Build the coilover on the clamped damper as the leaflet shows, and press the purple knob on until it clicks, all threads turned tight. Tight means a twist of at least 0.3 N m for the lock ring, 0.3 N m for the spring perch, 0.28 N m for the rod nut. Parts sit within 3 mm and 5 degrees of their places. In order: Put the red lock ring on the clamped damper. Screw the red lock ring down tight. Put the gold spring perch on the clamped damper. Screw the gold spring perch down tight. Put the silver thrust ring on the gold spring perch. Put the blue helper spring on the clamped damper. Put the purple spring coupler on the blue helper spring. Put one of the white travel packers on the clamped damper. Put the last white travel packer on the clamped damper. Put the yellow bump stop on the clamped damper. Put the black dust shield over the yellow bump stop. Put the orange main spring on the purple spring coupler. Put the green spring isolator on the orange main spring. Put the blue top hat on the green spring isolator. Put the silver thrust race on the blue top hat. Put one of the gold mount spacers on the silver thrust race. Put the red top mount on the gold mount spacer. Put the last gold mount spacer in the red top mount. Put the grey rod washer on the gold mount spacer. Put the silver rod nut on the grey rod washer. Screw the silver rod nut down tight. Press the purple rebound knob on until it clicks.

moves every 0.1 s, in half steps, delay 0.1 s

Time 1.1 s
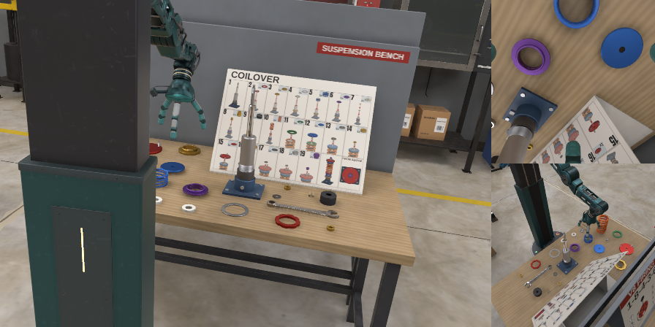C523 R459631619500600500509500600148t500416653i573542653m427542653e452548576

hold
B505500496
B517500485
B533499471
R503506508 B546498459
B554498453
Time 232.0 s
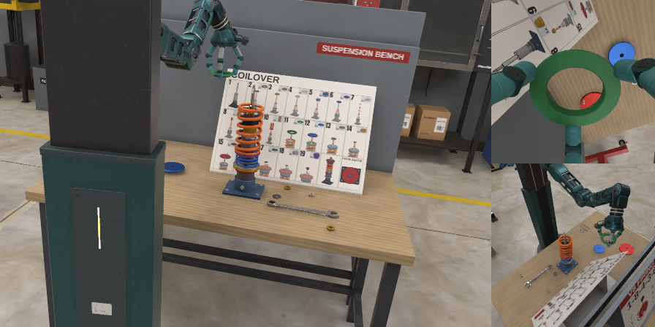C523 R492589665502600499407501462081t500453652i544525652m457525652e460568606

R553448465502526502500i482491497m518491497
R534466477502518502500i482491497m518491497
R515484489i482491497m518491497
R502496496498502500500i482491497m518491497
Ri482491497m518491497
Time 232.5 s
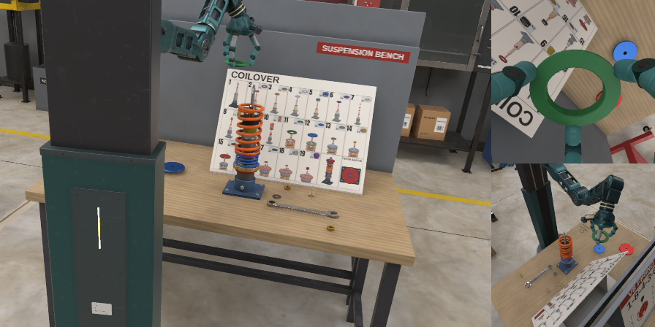C523 R503579659499600501402499479081t500453652i544525652m457525652e468561605

Ri482491497m518491497
Ri482491497m518491497 B499500499
Ri482491497m518491497 B491500495
Ri482491497m518491497 B478500488
R501496494i482491497m518491497 B463501480
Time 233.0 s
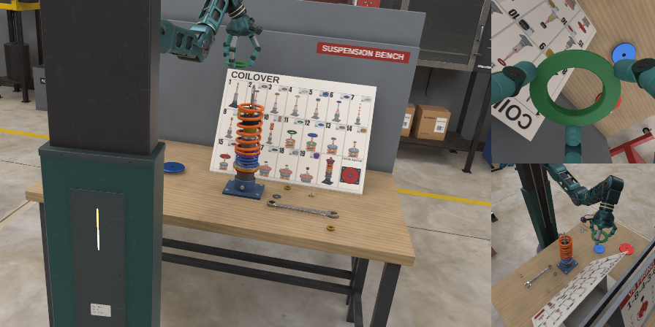C523 R504580657500600499402499480081t500453652i544525652m457525652e468561604

Ri482491497m518491497 B451501473
R503492486i482491497m518491497 B444502470
Ri482491497m518491497 B444502470
Ri482491497m519491497 B449501474
Ri482491497m519491497 B460501481
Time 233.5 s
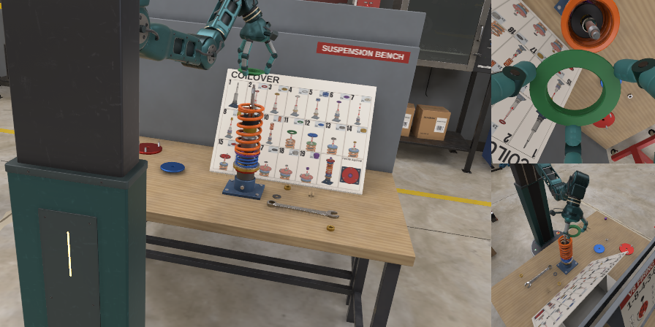C523 R516579621500600500401500490081t500453652i544525652m457525652e475561576

Ri482491497m518491497 B474501486
R499504508i482491497m518491497
Ri482491497m518491496
Ri482491497m518491496
Ri482491497m518491497
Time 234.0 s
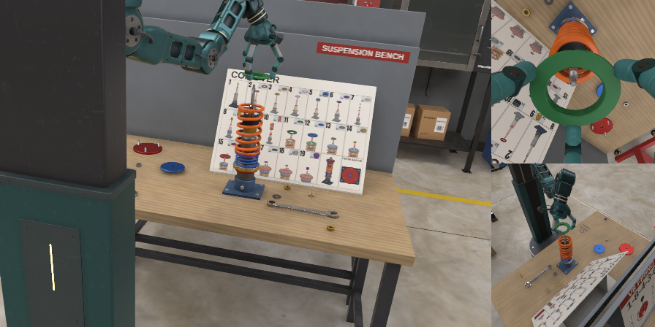C523 R519579610500600500400500493081t500453652i544525652m457525652e477561562

Ri481491497m518492497
Ri481491497m518492497
Ri481492497m518492497
Ri481492497m518492497
R500502504i481492497m518492497
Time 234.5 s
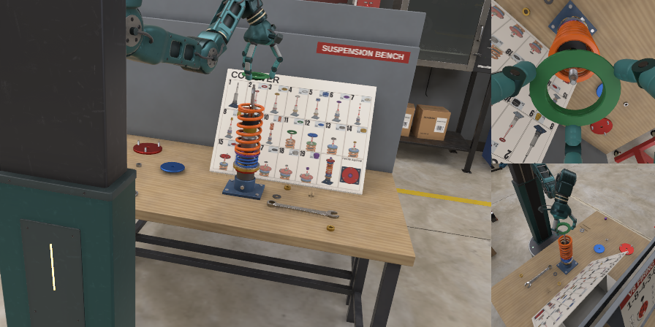C523 R519579610500600500400500493081t500453652i544525652m457525652e477561563

Ri481492497m518492497
Ri481492497m518492497
R500500498i481492497m519492497
R500506502i481492497m519492497
R497512506i481492497m519492497
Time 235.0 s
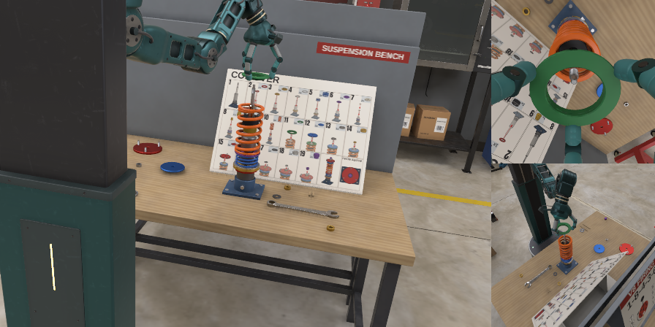C523 R519579611500600500400500493081t500453652i544525652m457525652e477561563

R495512506i481492497m519492496
R498508504i481492497m519492496
Ri481492497m519492497
Ri481492497m519492497
Ri481492497m519492497
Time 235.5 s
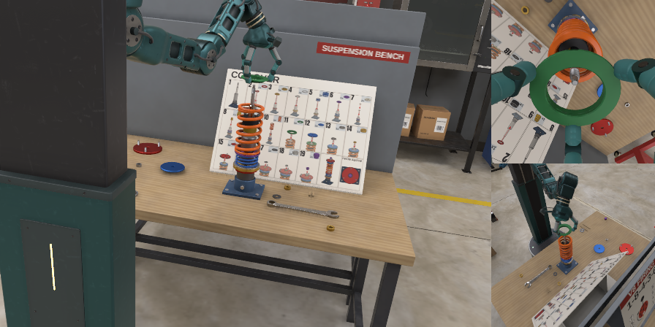C523 R518581612500600500400500493081t500453652i544525652m457525652e476562563

Ri481492497m519492497
R498504500i481492497m519492496
R498512500i481492497m519492496
R498526500500498500500i481492497m519492496
R498544500i481492497m519492497
R500562500i481492497m519492497
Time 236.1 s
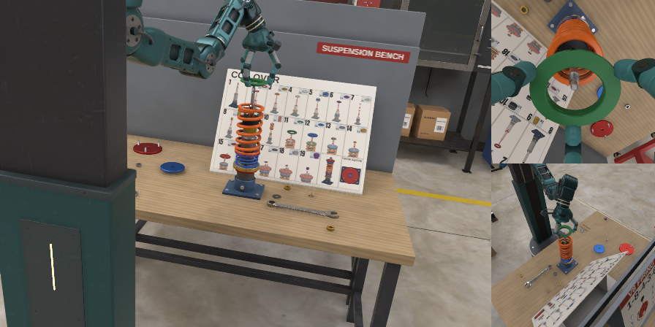C523 R518585612500600500400500492081t500453652i544525652m457525652e476564562

R500574500i481492497m519492497
R500570500i481492497m519492497
R498558500i481492497m519492496
R498538498i481492497m519492496
R500520498i481492497m519492496
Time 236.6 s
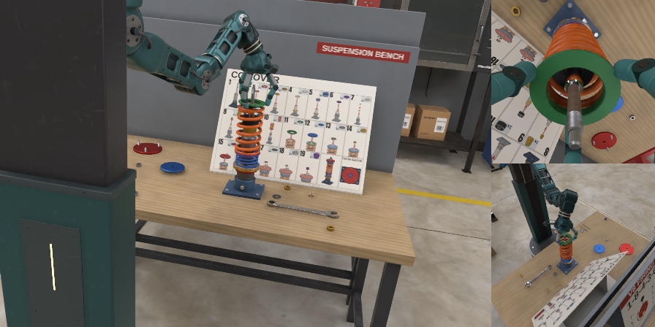C523 R518602612499600500400499492081t500453652i544525652m457525652e474575559

R500508500i481492497m519492497
Ri481492497m519492497
Ri481492497m519492497
R500500500i481492497m519492497
Rt500512498i482492497m518493497
Rt500506499i491496499m509496499
Rt500499500i500500501m500500501
Ri501501500m499500500
Rt500498500i501501500m499501500
Rt500498500i502501500m499501500
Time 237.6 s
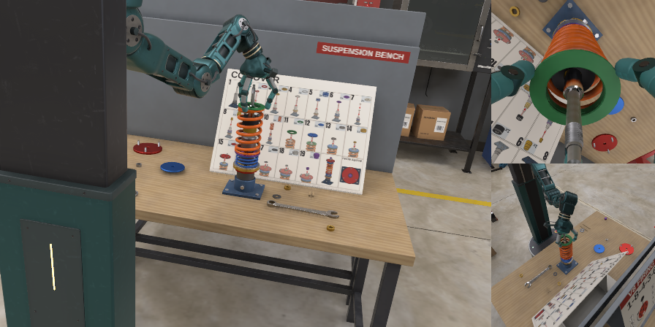C523 R518604612500600500400500492086t500451652i546526653m455526653e474577558

Rt500497500i503501500m497501500
Rt500491500i507504500m493504500
Ri505503500m494503500
Ri502501500
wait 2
R500486500
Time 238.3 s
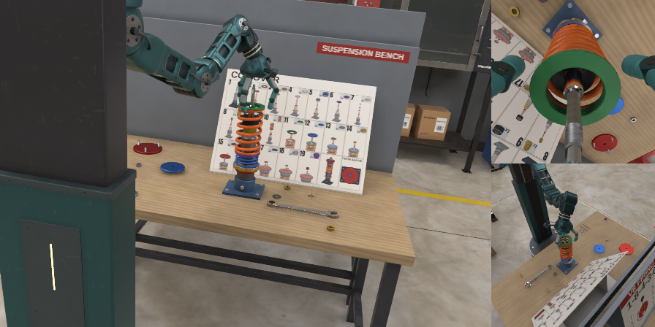C523 R518604612500600500400500492100t500442652i551529653m449529653e474577558

R500470500
R500446500
R498428500i501500500
R491428505500496500500
R479446510500488498500
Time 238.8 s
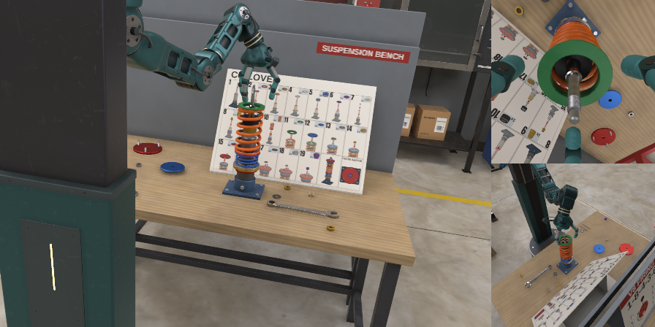C523 R518594612500600500400500492100t500442652i550529653m449529653e475571560

R456482520498478498500
R435520530498468498500
R418552539498464498500
R412568542498464498500
R410578542498468498500
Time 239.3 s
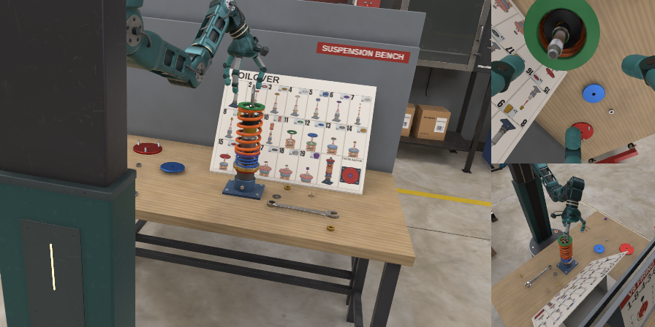C523 R505592618502600499404501470101t500442652i551529653m449529653e467573563

R412580536500474498500
R413582532500478500500
R411580528500478500500
R410580522502478500500
R408582518502478500500
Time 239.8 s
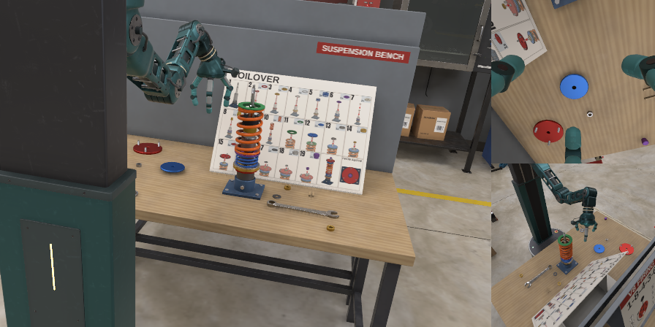C523 R483611627503600499414502450101t500442652i551529653m449529653e453585560

R407580510500478500500
R405580503500478502500
R404580497502478502500
R404580493502478502500
R405580487500480502500
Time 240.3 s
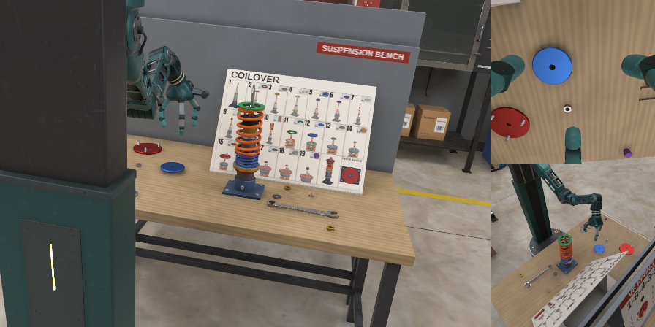C523 R456635629503600500427502431101t500442652i551529653m449529653e440595554

R407578481500480504500
R412574476500480504500
R420568473502480504500
R440554476502484502500
R461534484500490502500
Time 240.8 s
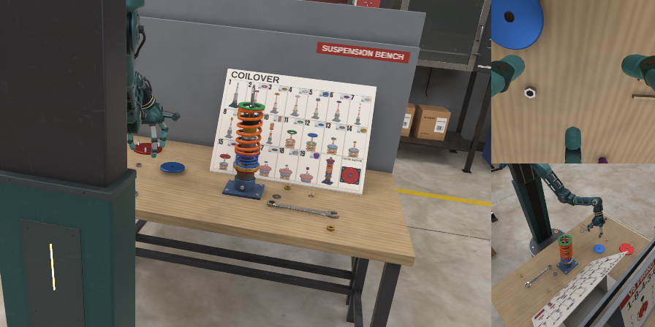C523 R432655624501600500442500419101t500442652i551529653m449529653e430604545

R483516492
hold
R500500500
hold
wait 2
B504500497
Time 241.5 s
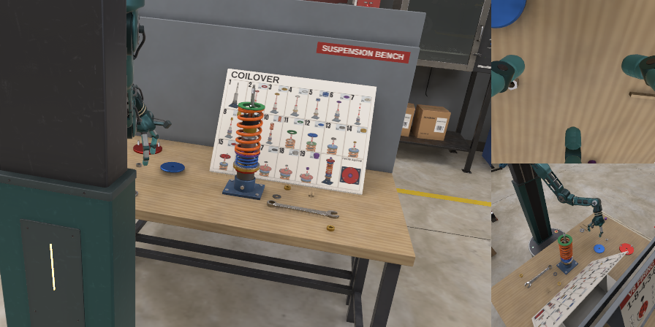C523 R426660622500600500445500416101t500442652i551529653m449529653e429605542

B517500487
B532499471
R503506508 B543498456
R507508511 B545497453
B539498460
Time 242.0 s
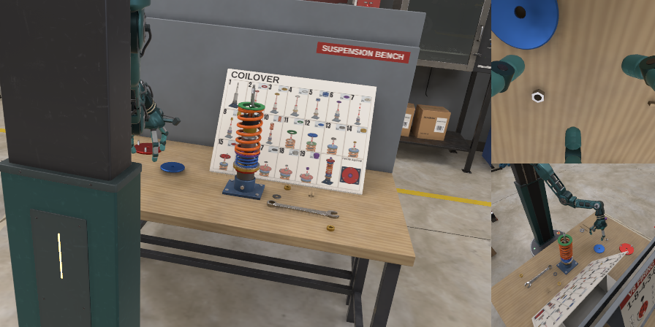C523 R436660633501600500441501419101t500442652i551529653m449529653e435605554

B525498473
R495492489
R493492489
hold
hold
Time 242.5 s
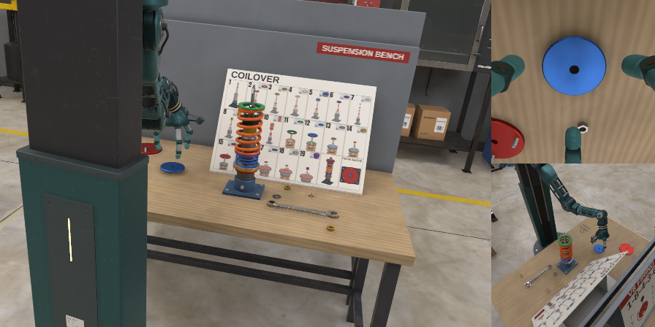C523 R453660644500600499435499424101t500442652i551529653m449529653e444605565

hold
hold
hold
hold
R498510498 B500500500
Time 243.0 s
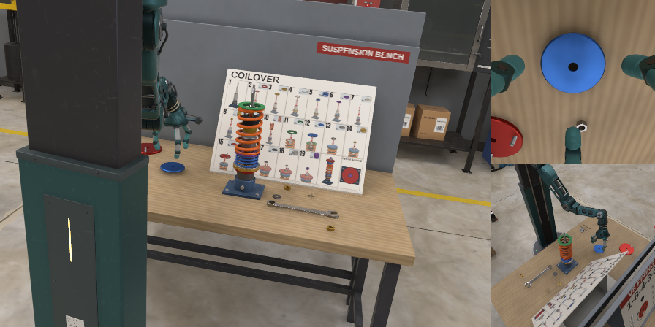C523 R451660644500600500435500424101t500442652i551529653m449529653e444605565

R500526500
R500546500
R500556500
R498556500
R500550500
